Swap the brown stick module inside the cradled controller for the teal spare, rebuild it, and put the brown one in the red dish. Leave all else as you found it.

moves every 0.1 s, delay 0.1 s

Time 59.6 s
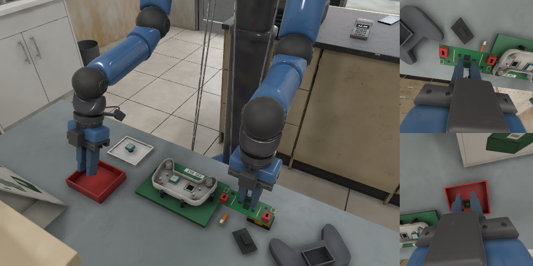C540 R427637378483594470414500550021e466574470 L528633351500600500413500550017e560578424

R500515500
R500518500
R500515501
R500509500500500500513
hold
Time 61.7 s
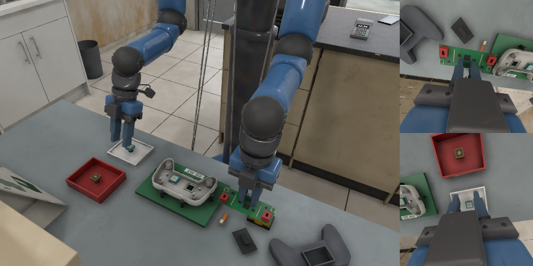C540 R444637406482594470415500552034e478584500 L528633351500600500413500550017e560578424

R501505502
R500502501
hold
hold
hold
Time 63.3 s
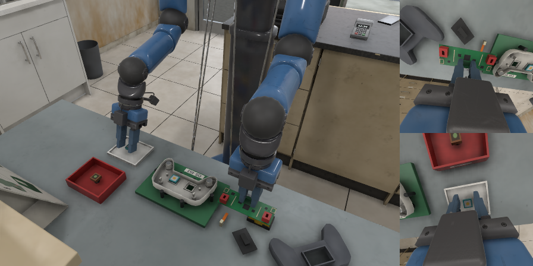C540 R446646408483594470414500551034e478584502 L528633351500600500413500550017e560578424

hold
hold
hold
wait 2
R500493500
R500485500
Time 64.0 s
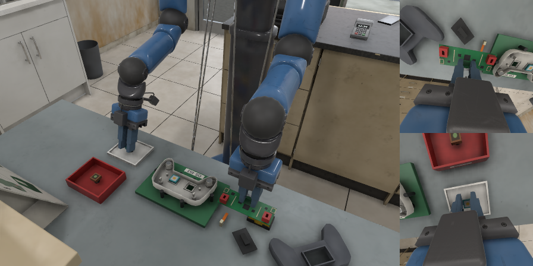C540 R446646408483594470414500551021e478584502 L528633351500600500413500550017e560578424

R501475500
R503469499
R511473491
R521481482
R531489473
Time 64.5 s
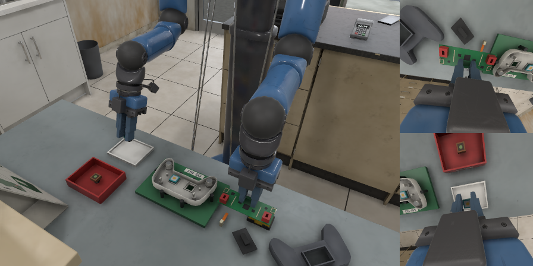C540 R449632406482594470414500551021e478584499 L528633351500600500413500550017e560578424

R538496467
R542500463
R542501464500499500500
R542500465
R542500465
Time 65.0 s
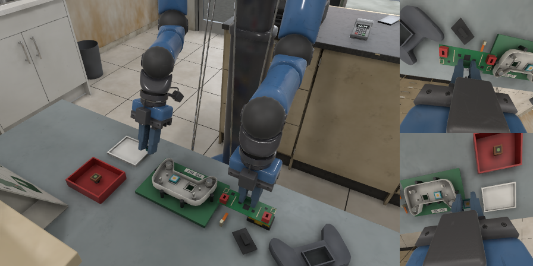C540 R470631387482594471414499551021e481580482 L528633351500600500413500550017e560578424

R541500465
R538500468
R532502473
R524505480
R514507488
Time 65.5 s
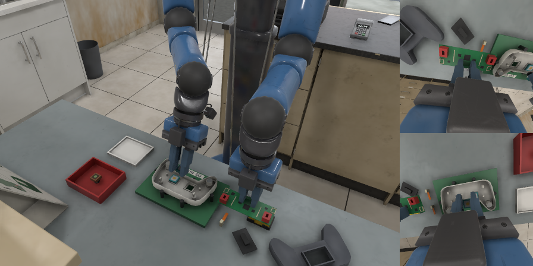C540 R488632370482594471414499550021e487574467 L528633351500600500413500550017e560578424

R505508496
R501505500
hold
hold
R499500500
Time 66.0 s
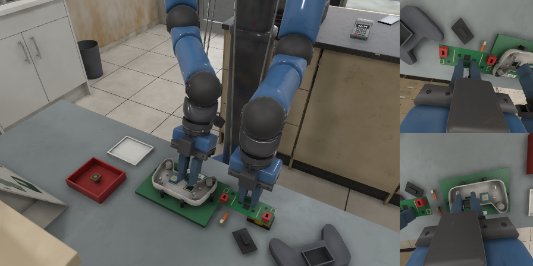C540 R492635367483594470414500550021e488572463 L528633351500600500413500550017e560578424

hold
hold
hold
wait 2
R500503500499500500500
R500507500
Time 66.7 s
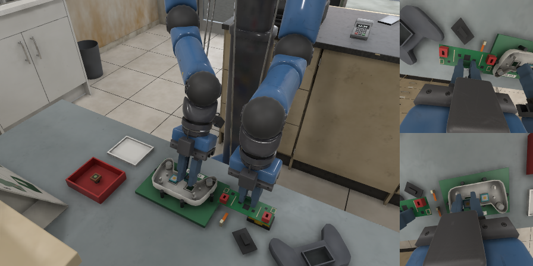C540 R492635367483594470414500550021e488572463 L528633351500600500413500550017e560578424

R500510501
R501509500
R500510500
R500509500
R500508501
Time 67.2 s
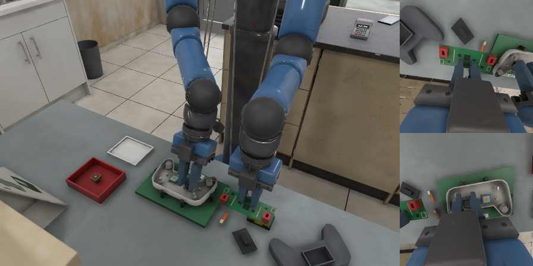C540 R492641367482594470414500550021e489571462 L528633351500600500413500550017e560578424

R500505500
R500502500
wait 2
R500500501500500500510
R500500501500500500503
hold
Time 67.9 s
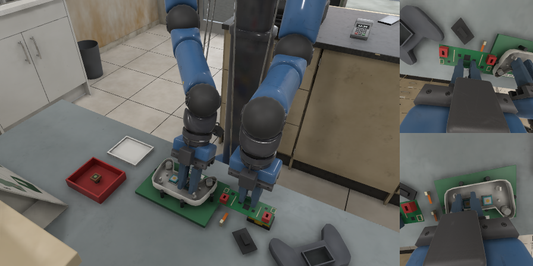C540 R492642367483594470414500550021e489571462 L528633351500600500413500550017e560578424

R500500500
hold
hold
hold
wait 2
R500494500
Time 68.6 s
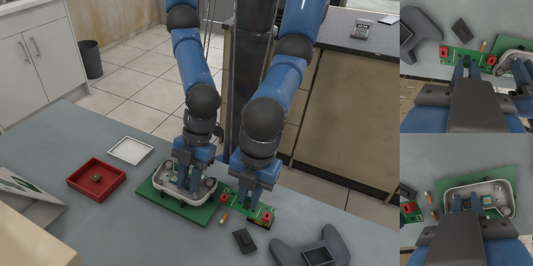C540 R492643367483594470414500550024e489571462 L528633351500600500413500550017e560578424

R500487501
R499480502
R495476504
R485477511
R474483520500500500540 L499499501
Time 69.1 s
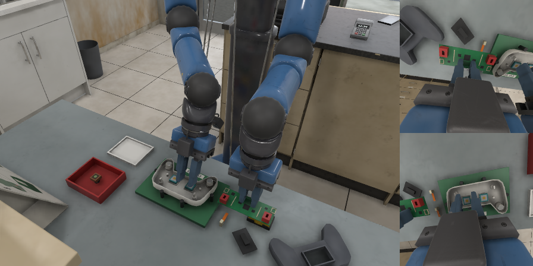C540 R491635368483594470414500550024e488572464 L528633351500600500413500550017e560578424

R465489527500500500540 L494500504
R459492531500500500540 L486500508
R457494532501500500540 L475500514
R457494533501500500540 L464501520
R458493532500500501540 L457502524
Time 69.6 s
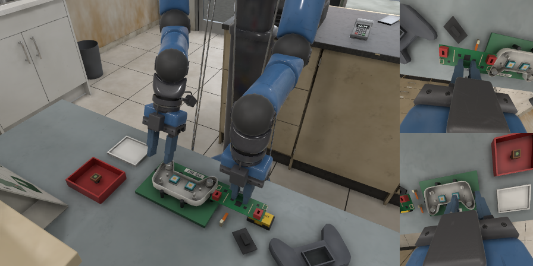C540 R472628382483594470413501550048e481580480 L522633354500600500413500550017e558578425

R458494532500500501532 L454502526
R459494531 L453501526
R461494529 L455501525
R468495525 L463502521
R475496520 L472503516
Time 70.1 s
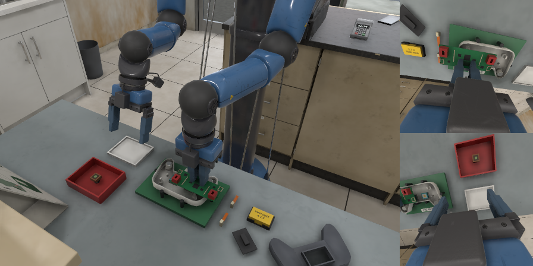C540 R450624400483594470413500550094e477583495 L497634369500600500413500550017e550577428

R483497513 L483505509
R490498508 L492507504
R496499503
L500501500
hold
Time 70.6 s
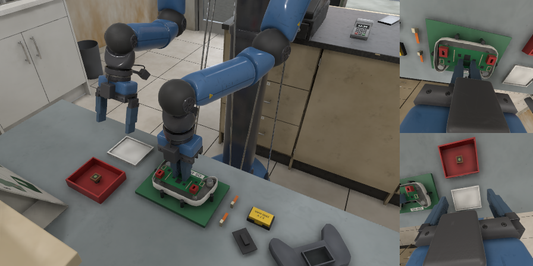C540 R442623407483594470413500550094e477584499 L489637374500600500413500550017e547576429

hold
hold
hold
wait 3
L501503500
L501506500
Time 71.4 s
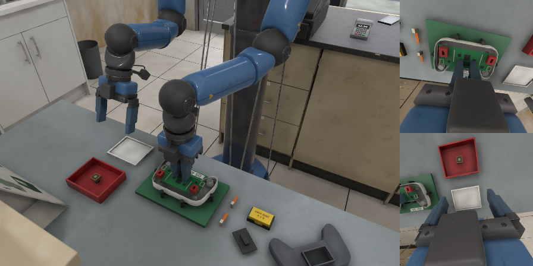C540 R442623407482594470413500550094e477584499 L489637373500600500413500550017e547576429

L500508500
L500508500
L500506500
L500504500
hold
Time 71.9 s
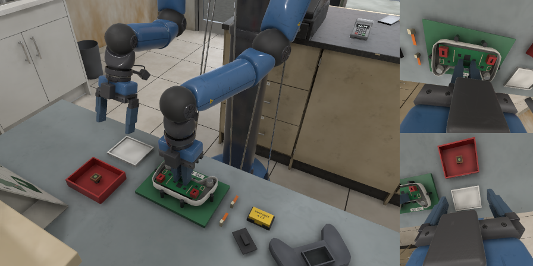C540 R442623407482594470413500550094e477584499 L489641373500600500413500550017e547576429

hold
L500500500500499500513
hold
hold
hold
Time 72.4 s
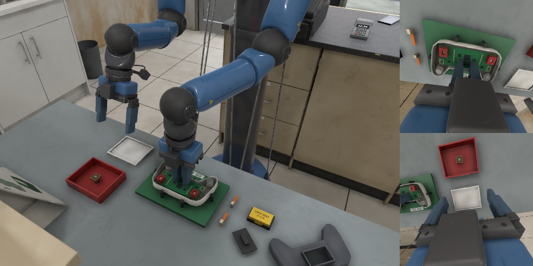C540 R442623407482594470413500550094e477584499 L489641373500600500413500549018e546576428

hold
hold
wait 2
L500495501
L501489500
L504485499
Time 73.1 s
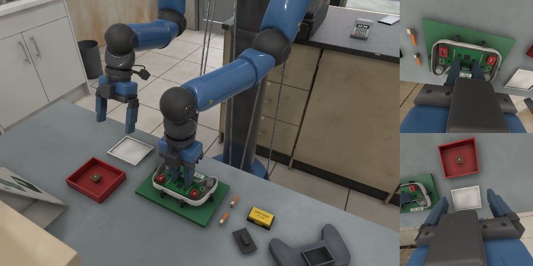C540 R442623407482594470413500550094e477584499 L489640373500600500413500549030e547576429

L510485497500500500489
L521490493
L531497488
L539504485
L544507485
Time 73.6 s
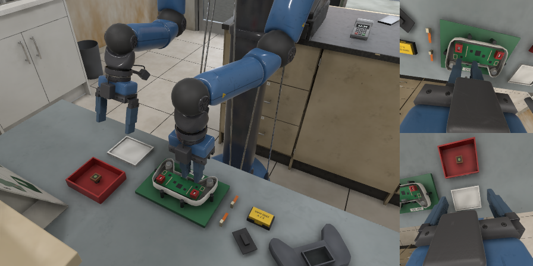C540 R442623407482594470413500550094e477584499 L497635370500600500413500549019e551578429

L542508485
L538509486
L529513490
L518516494
L509514497
